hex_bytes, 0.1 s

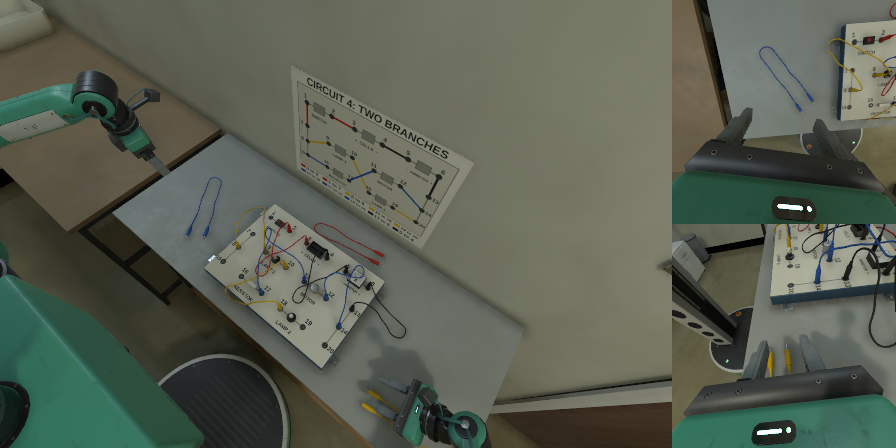R 153 834 66, -69 59 41, 52 0 86, 45. L -429 642 588, 14 98 11, 61 0 -79, 90. Base. Camera 898, 5 84 53, 100 -6 0

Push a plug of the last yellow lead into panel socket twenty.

7D07FC80880080080096D8008008008008008002DA800800800
